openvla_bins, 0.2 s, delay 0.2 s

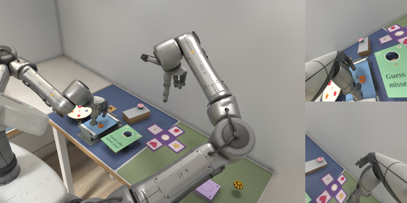R 74 -40 987, -7 82 57, 52 -45 72, 104, tips 9 -10 133, 26 112 135, 7 113 135, -11 44 71. L -233 83 1112, -7 82 57, -40 50 -77, 27, tips 15 -20 122, 17 -78 123, 7 -47 80, -11 -43 71. Base. Camera 1614, 7 -82 -57

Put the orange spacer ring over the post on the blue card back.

128 128 128 128 128 128 255 128 128 128 128 128 128 128 128 128 128 128 128 129 129 127 125 145 139 52 128 126 128 128 128 128 128 128 128 128 128 128 128 128 128
